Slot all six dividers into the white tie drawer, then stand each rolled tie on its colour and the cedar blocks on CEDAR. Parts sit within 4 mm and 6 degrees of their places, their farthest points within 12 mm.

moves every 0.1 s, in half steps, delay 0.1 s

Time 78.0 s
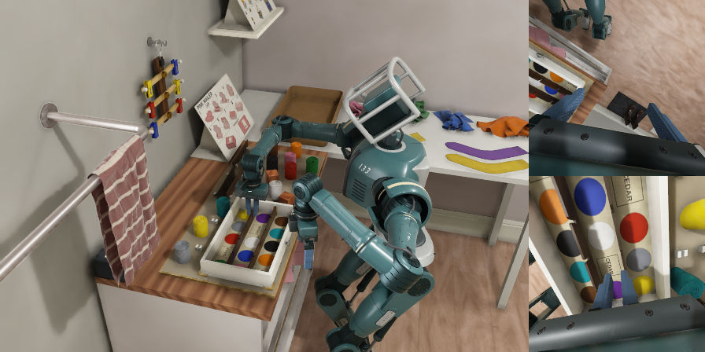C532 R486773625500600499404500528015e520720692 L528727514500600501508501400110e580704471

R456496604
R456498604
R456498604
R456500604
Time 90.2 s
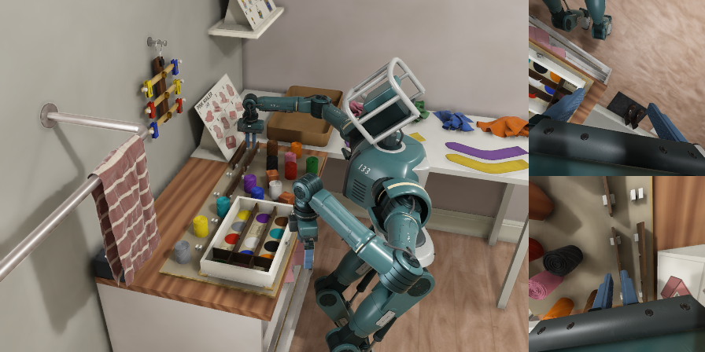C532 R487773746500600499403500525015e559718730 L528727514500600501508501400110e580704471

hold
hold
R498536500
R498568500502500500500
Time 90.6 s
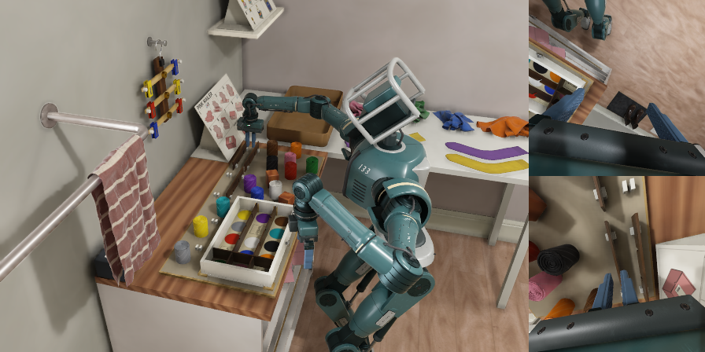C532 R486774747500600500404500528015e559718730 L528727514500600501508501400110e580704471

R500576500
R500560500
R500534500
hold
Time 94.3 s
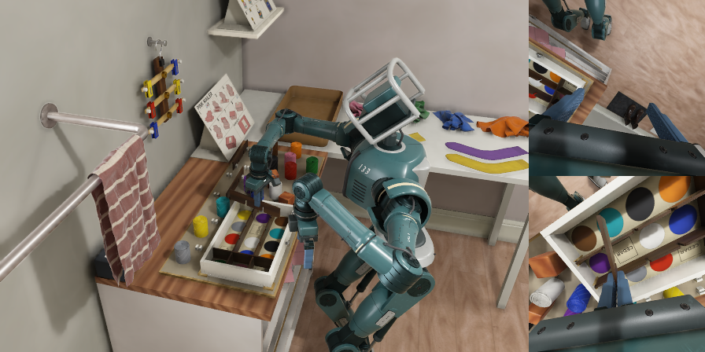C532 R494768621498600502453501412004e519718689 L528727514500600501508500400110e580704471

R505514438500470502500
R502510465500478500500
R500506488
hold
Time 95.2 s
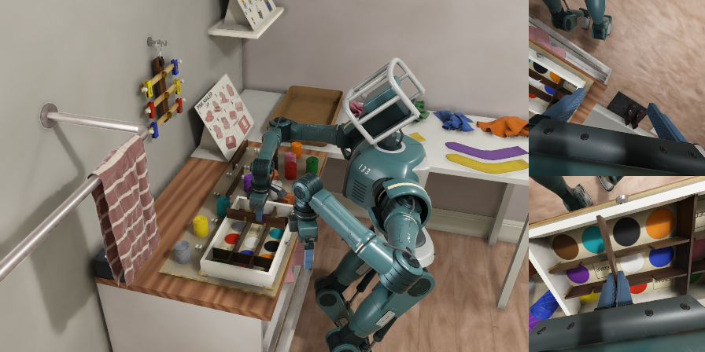C532 R495772609497600501472500404004e516719681 L528727514500600501508501400110e580704471

R504514499
R504506499
R502506500499500496500
R500512500499500494500
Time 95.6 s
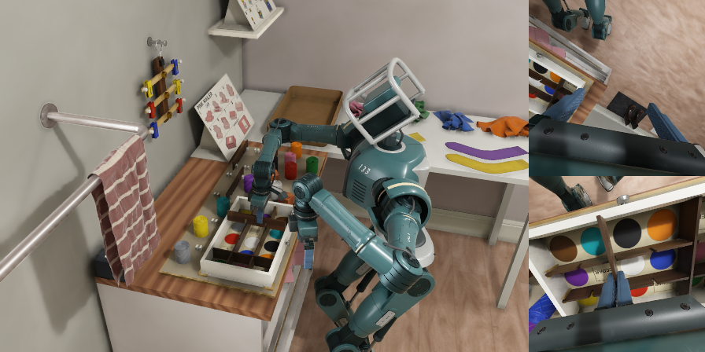C532 R495774609498600500472499404004e516720681 L528727514500600501508501400110e580704471

R498522500
R498530500
R500536500
R502538500
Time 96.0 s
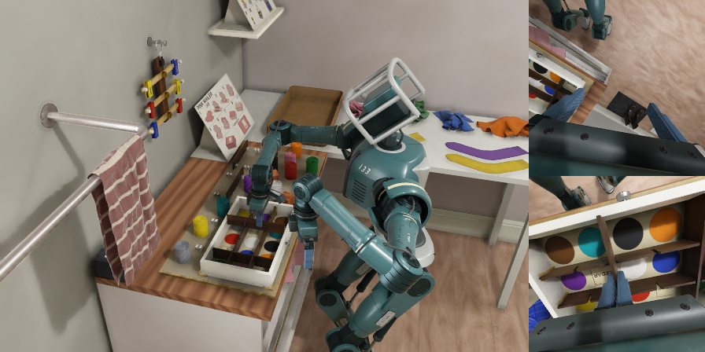C532 R495780609499600500472500404004e517723681 L528727514500600501508501400110e580704471

R500540500
R500540500
R500528500
hold
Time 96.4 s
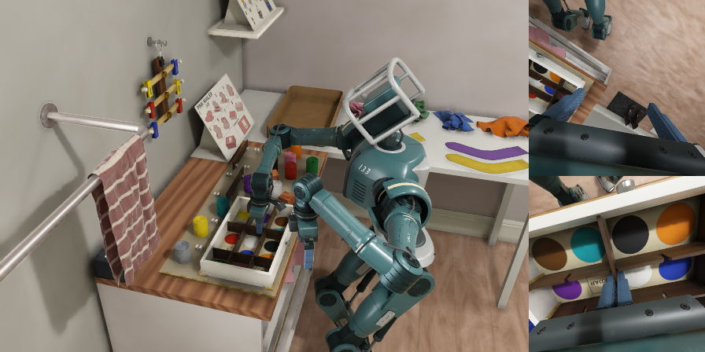C532 R495787609499600500472500404004e517727681 L528727514500600501508501400110e580704471

hold
hold
R500500500
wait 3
R500500500500500500511
hold
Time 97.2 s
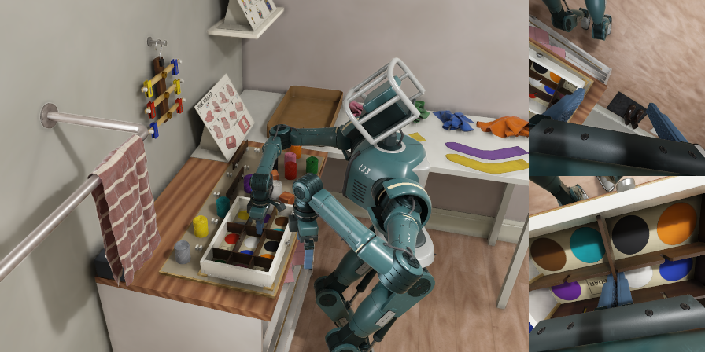C532 R495787609499600500472500404007e517727681 L528728514500600501508501400110e580704471

hold
hold
R500492500
R500470500
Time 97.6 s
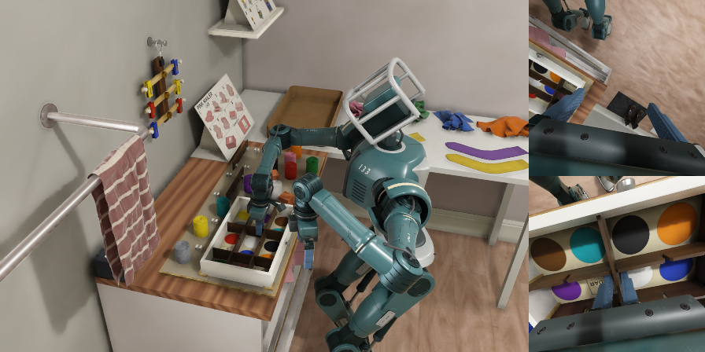C532 R495786609499600500472500404015e517726681 L528727514500600501508501400110e580704471

R497446507500504498500
R496428521500516500500
R492428544500526500500
R489444573500532500500
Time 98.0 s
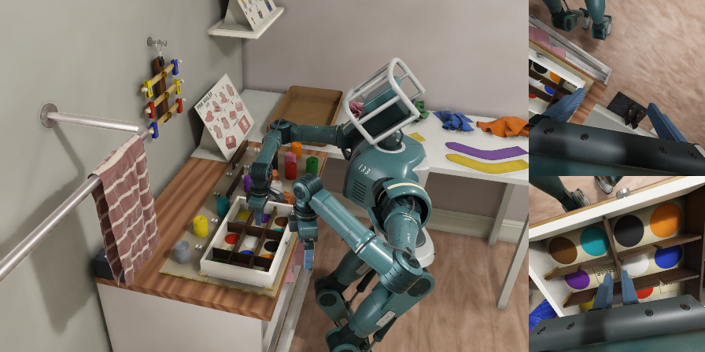C532 R494773614499600500463499407015e518720685 L528728514500600501508501400110e580704471

R485462594500536500500
R482476603500536500500
R483482605500532498500
R483490607500530498500
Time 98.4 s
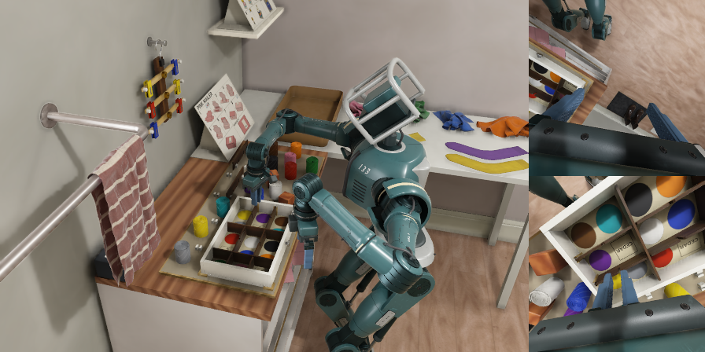C532 R491767634500600499441499419015e525718701 L528728514500600501508501400110e580704471

R481494607500530500500
R483496607502530500500
R483498609502530500500
R483500609502530500500
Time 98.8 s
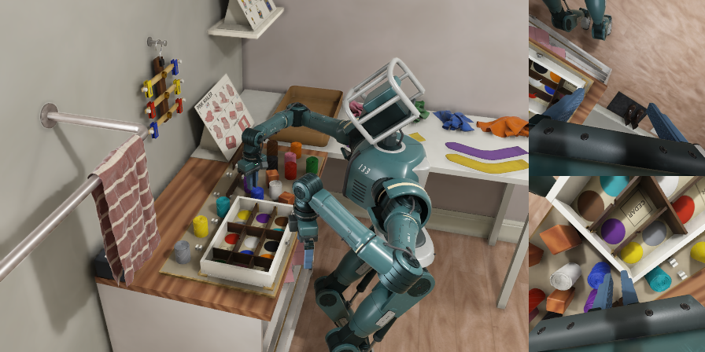C532 R488766657500600499425499434015e536717714 L528728514500600501508501400110e580704471

R481502609500530500500
R481504607500528500500
R481506607500528500500e543492533
R481506607502528500500
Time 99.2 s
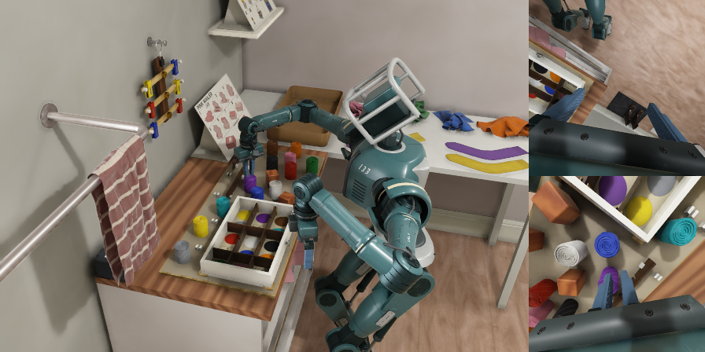C532 R484766680500600499412499452015e546717722 L528727514500600501508501400110e580704471

R481506607502530500500
R483508607500530500500
R483508609500528502500
R481508609502528502500
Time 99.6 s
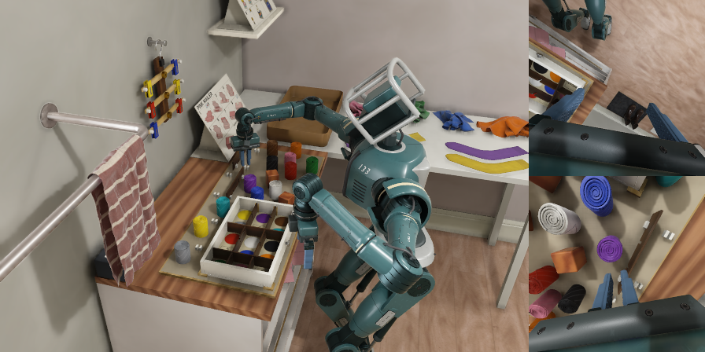C532 R480768703500600499404499472015e552717726 L528728514500600501508501400110e580704471

R481510607502530500500
R481512607500530500500
R481512607500530500500
R481512607500532500500
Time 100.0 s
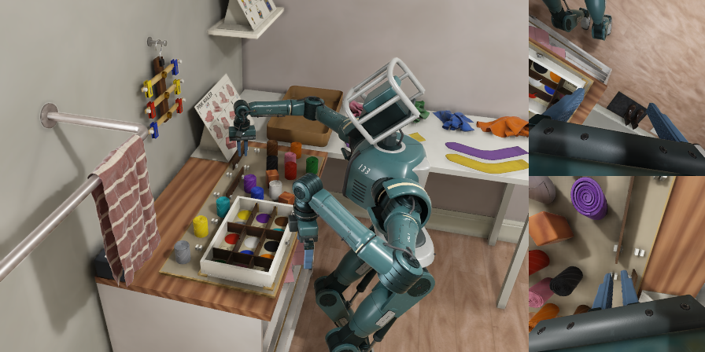C532 R477770727500600499400500493015e552718726 L528727514500600501508501400110e580704471

R480514603502534502500
R480514601502536502500
R483512586502534500500
R488510557500528500500
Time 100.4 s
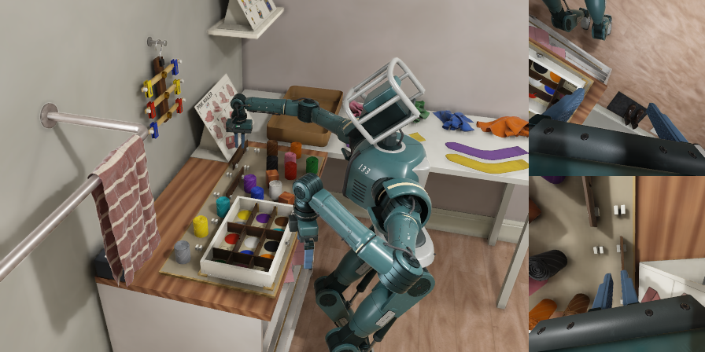C532 R474773747500600499402500519015e543718721 L528727514500600501508501400110e580704471

R491508530502520502500
R494502511502510502500
hold
hold
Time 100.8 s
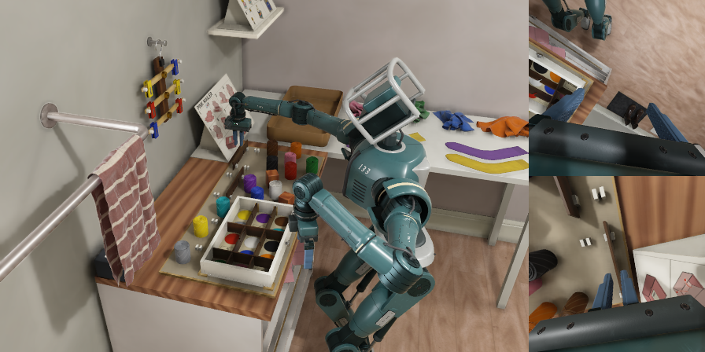C532 R473774751500600500404500528015e540719718 L528727514500600501508501400110e580704471

R500500500500500500500
hold
hold
R500532498
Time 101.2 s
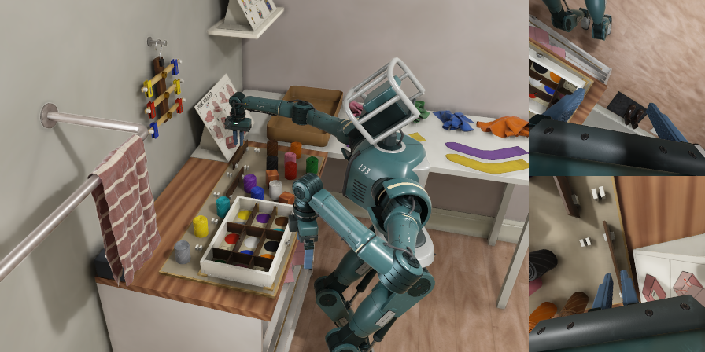C532 R473774751500600500404500528015e540719718 L528727514500600501508501400110e580704471

R502564498
R504574499
R502560500500502500500
R500534500
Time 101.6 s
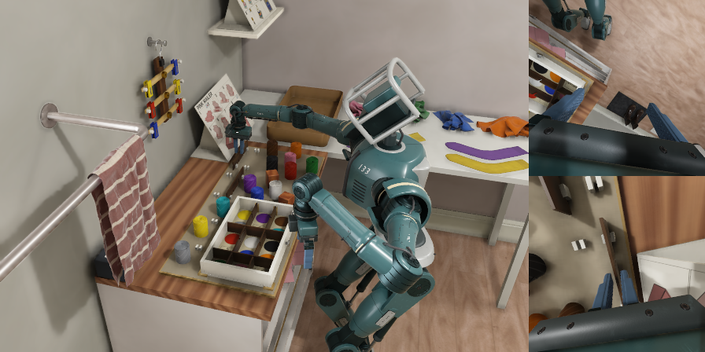C532 R473787751500600500404500528015e540724717 L528727514500600501508501400110e580704471

hold
hold
hold
R500500500500500500485
hold
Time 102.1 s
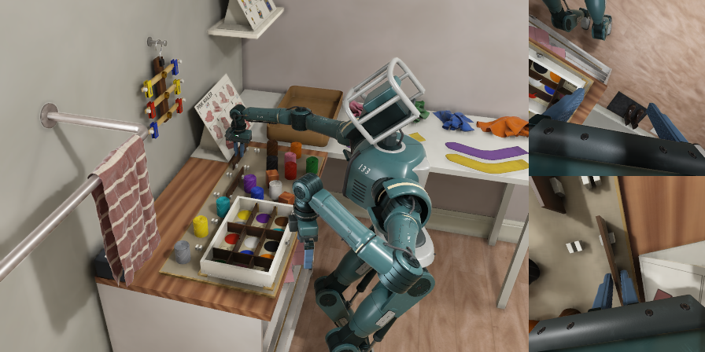C532 R473788751500600500404500528010e539725716 L528728514500600501508501400110e580704471

hold
hold
R500486500
R500462500500498500500
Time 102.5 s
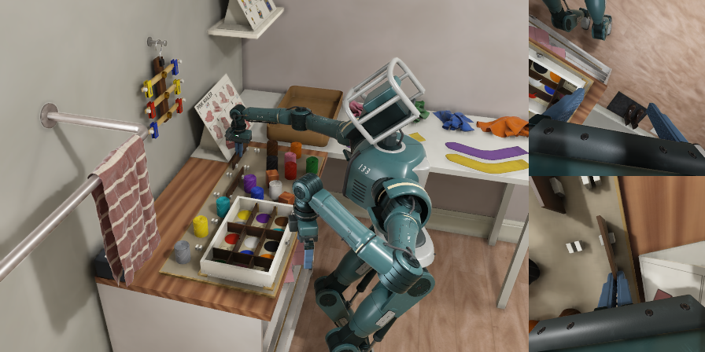C532 R473788751500600500404500528004e539724717 L528728514500600501508501400110e580704471

R504440487500490500500
R510430464500476500500
R517436436502464500500
R521452413500460500500
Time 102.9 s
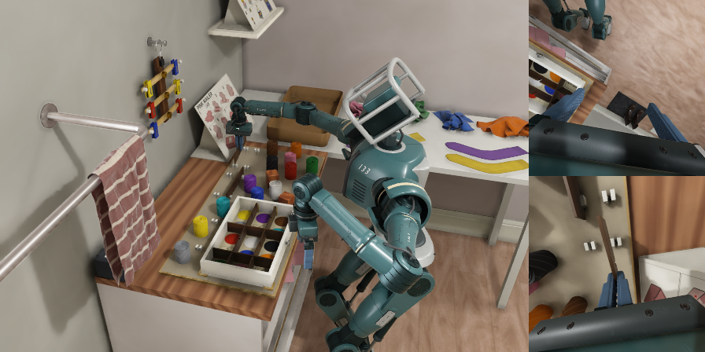C532 R475774744499600501401499513004e547719723 L528727514500600501508501400110e580704471

R524466398500460498500e542484527
R527476391500462498500e532486519
R528482387500462498500
R526488385500464500500
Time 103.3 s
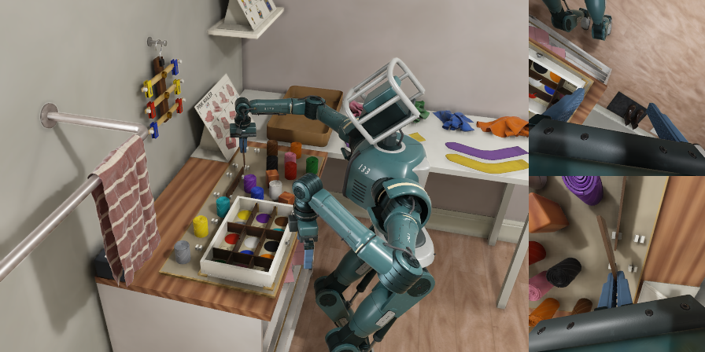C532 R479769725500600502401500489004e553717727 L528727514500600501508501400110e580704471

R525492384498464500500
R525494384498464498500
R525496384500464498500
R525498384500464500500
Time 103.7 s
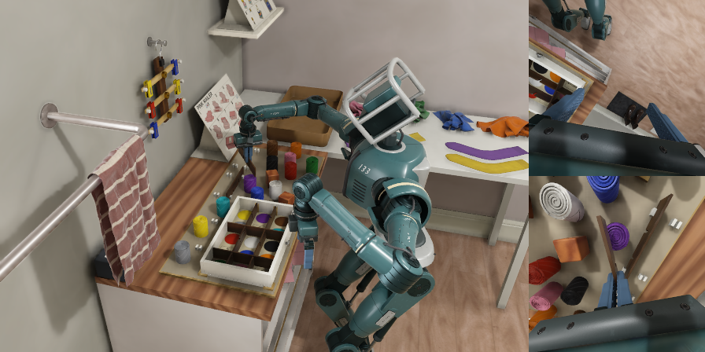C532 R485767698499600502408500460004e554717727 L528727514500600501508501400110e580704471

R526500385500466500500
R526500385500466500500e463498478
R526502385500464500500e456496471
R526502385498464500500e453496468
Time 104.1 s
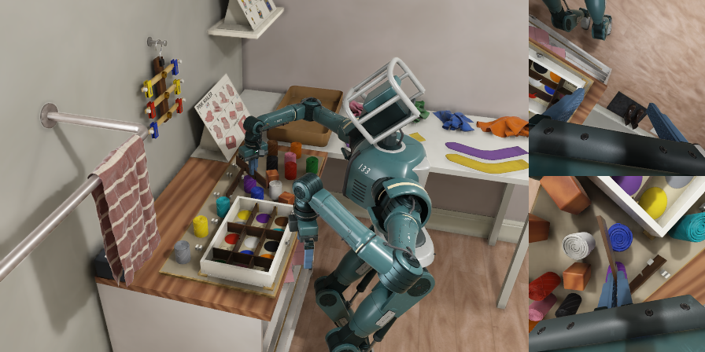C532 R490767674498600502422500438004e546717723 L528727514500600501508501400110e580704471

R526506387498464498500e448504459
R524506388500464500500e442506450
R524508388500464500500e441508444
R526508389500462500500e442506437
